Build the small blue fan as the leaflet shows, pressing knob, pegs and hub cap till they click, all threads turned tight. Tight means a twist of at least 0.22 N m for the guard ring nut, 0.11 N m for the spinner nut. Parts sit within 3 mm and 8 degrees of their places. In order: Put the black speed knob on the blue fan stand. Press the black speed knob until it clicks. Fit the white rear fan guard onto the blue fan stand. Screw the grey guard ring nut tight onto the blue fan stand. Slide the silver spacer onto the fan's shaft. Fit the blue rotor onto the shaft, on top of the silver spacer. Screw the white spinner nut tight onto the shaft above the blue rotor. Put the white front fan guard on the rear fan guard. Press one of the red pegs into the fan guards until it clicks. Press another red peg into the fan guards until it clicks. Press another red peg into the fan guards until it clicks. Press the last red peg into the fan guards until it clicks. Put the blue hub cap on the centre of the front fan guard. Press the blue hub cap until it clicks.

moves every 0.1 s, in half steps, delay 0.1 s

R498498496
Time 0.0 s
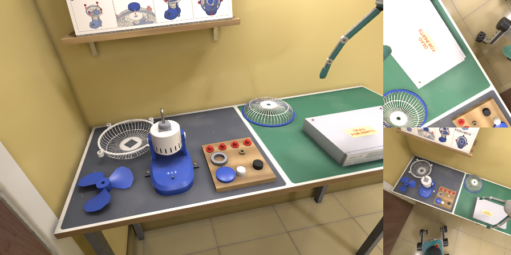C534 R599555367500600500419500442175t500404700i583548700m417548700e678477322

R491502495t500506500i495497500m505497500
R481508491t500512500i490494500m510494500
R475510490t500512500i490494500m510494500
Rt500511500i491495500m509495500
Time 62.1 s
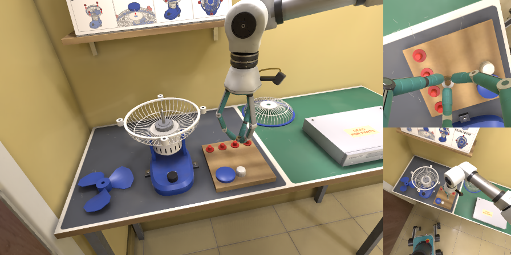C534 R524590369500600500440500420013t500488699i512507699m489507699e608498345

R422372479499424498500
R406382484499422498500
R392394491499420498500e407466528
R378410500500418500500e393468526
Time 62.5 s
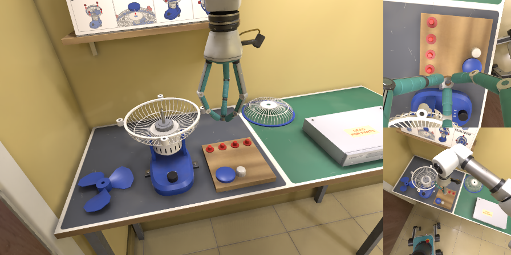C534 R512571367500600500478500402013t500488699i512507699m489507699e600493349

R369426504500414500500
R363440509500412500500
R363450509500410500500
R378462509501416502500
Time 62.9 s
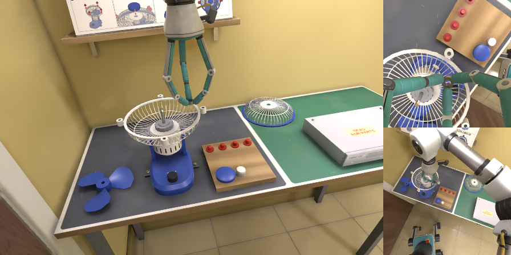C534 R494560368500600499519499402013t500488699i512507699m489507699e581488353

R403474506501426502500
R438492505501446502500i491495497m508497498
R468508502501466502500
R487512500
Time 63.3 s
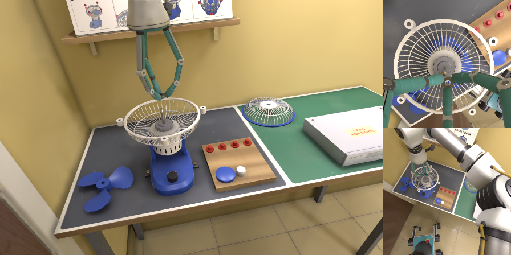C534 R476556369501600499559499419013t500488699i512507699m489507699e564486352

R497508499
hold
hold
hold
R499512494
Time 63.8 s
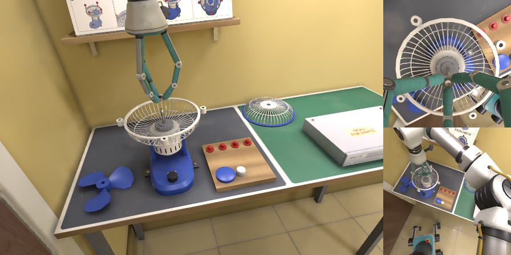C534 R475558370500600499563499422013t500488699i512507699m489508699e563486352

R497526495499500498500
R497532495
R498528496
R498524496
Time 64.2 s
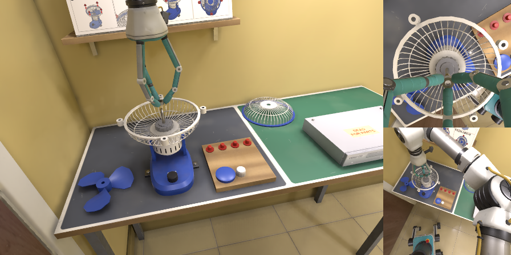C534 R475561369500600499563499422013t500488699i512507699m489508699e562488352

R500520496m508495497
R500514496
hold
hold
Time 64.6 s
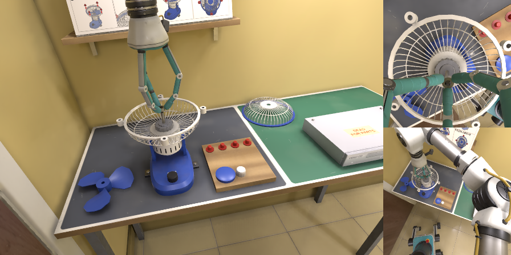C534 R475565369501600499563498422013t500488699i512507699m489507699e562490352

hold
hold
R498512496
R498526496
R498540496
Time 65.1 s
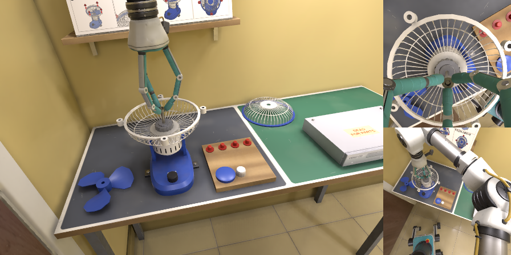C534 R475565369501600499563499422013t500488699i512507699m489507699e562490352

R499542498
R501538497
R501530497
R501518497
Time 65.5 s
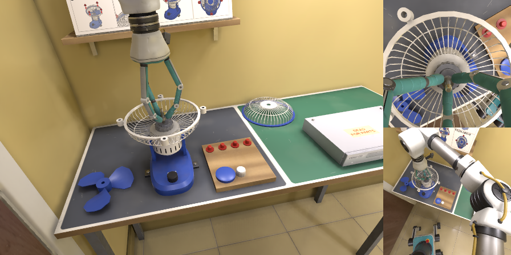C534 R475572369501600499563498422013t500488699i512507699m489507699e561493351

hold
hold
Rt500504499i493496498m506497498
Rt500501499i498499499m502499499
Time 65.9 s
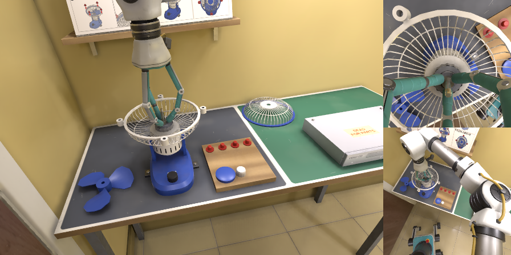C534 R475574369501600499563499422013t500489699i512507699m489507699e561494351

Rt500499500i501500500m499500500
Rt500499500i501501500m499501500
Rt500499500i502501500m499501500
Rt500498500i503502501m498501500
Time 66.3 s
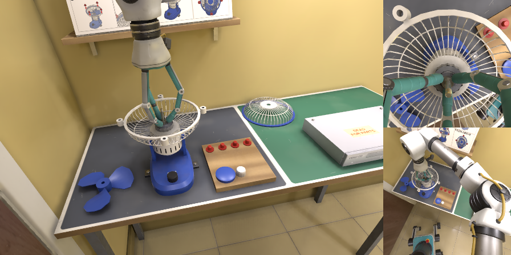C534 R475574369501600499563499422015t500487699i512508699m487508700e561494351

Rt500496500i504502501m497502500
Rt500497500i505503501m498501500
Ri506503501
Rt500499500i501501500
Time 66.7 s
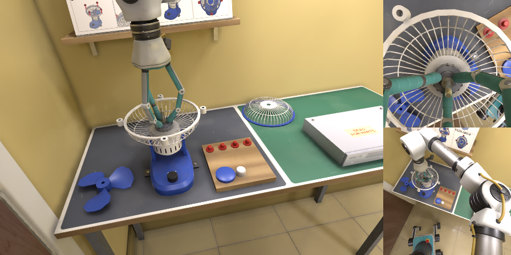C534 R475575369501600499563499422022t500483699i515509699m485510700e561494351

R500494496i499499500
R498470496
R499444498
R499430498500498500500
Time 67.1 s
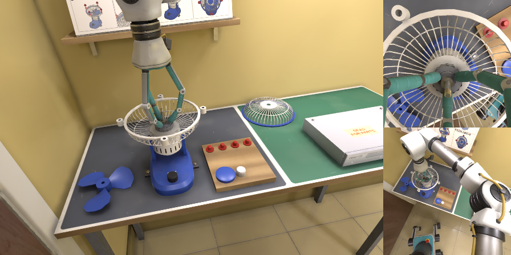C534 R475574369501600499563498422023t500482699i516510699m485510700e562494351

R497432495500492500500t500497500i502501500m497501500
R484448485500478500500t500491500i507504500m492504500
R466460474500460500500t500489500i510505500m490505500
R436472453500438500500t500492500
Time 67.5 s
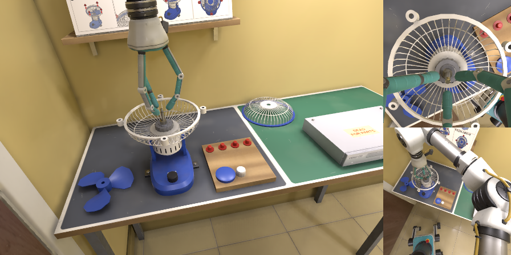C534 R475564369500600499566499425030t500478699i518511699m482511700e562489352

R410480436500422500500
R392494425501414502500
R381510421503414501500
R383532425503416501500
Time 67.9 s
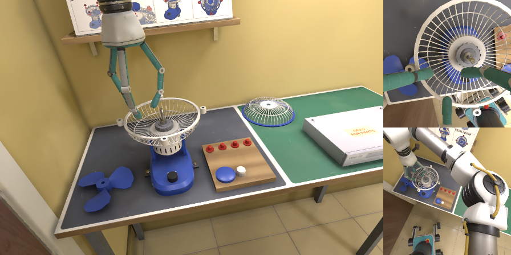C534 R465561362501600499586499449046t500470699i526515699m474515700e550488350

R384554433503418501500
R395578446501420502500
R405598458501422502500
R424616474501426502500
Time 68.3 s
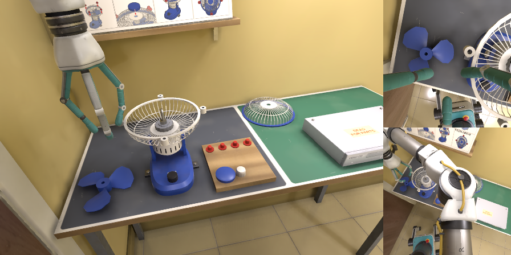C534 R444568350501600500600499499047t500470699i526515699m474515700e532491342

R439628489501430502500
R457628498501436502500
R470624503501444502500
R483606501501458502500
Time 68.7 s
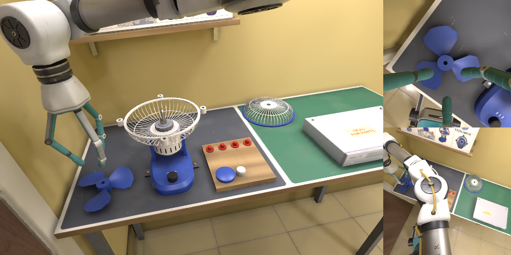C534 R433588348501600499593499537047t500470699i526515699m474515700e519499332

R491582500501474502500
R497550499
hold
hold
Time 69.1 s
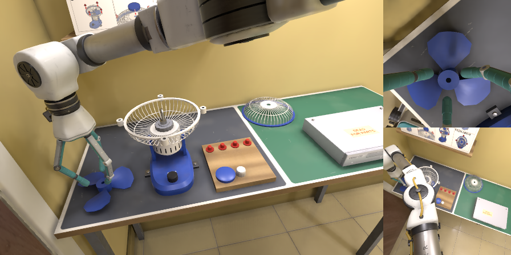C534 R431602348501600499585500553047t500470699i526515699m474515700e514506325

hold
hold
hold
R506508495503498501500
R511518495503496501500
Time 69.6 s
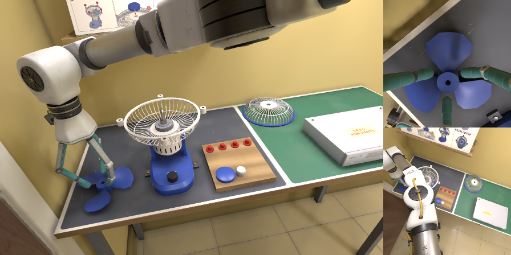C534 R431604348500600500584500554047t500470699i526515699m474515700e514507325

R511526495
R507526497
R502518495
R500510496
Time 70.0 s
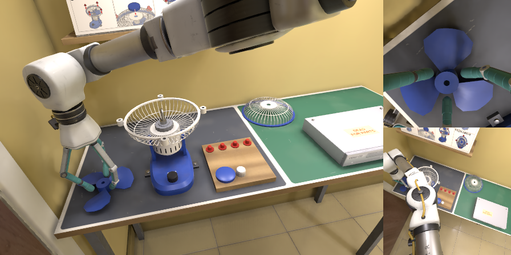C534 R432607348500600501583500556047t500470699i526515699m474515700e515508325

hold
Rt500503500i498499500m503499500
Rt500505500i496498500m505497500
Rt500505500i496498500
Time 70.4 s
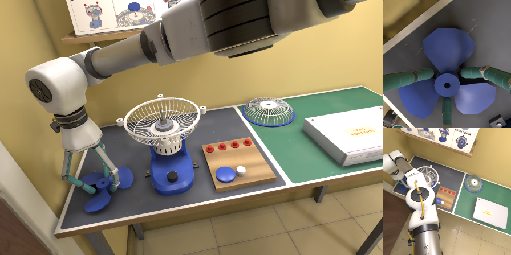C534 R432609348500600501583500556046t500471699i526515699m475515700e515509325

Rt500505500i496498500m504497500
Rt500505500i496498500m505497500
Rt500505500i496498500
Rt500501500i496498500m501500500
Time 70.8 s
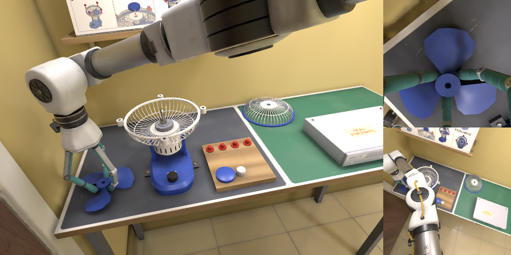C534 R432609348500600501583500556033t500478699i521512699m481511700e515509325

Rt500503499i495497498m505497498
Rt500507497i490494496m511494496
Rt500508497
Rt500507498i491495497
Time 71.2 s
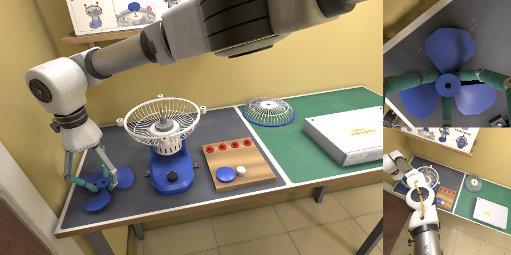C534 R432609348500600501583500556030t500480699i519511699m482510699e515509325

hold
Ri491494497
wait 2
R501476497500496500500
R502452495500490500500
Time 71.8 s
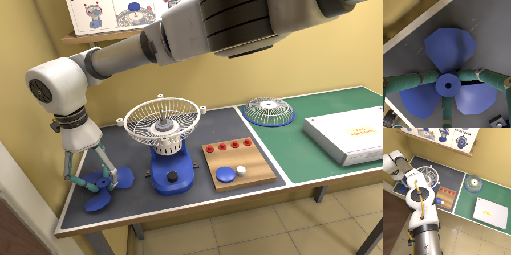C534 R432609348500600501583500556029t500480699i520511699m482510699e515509325

R501416488500474500500
R500390482500460500500
R504370476500448500500
R507358472500440500500
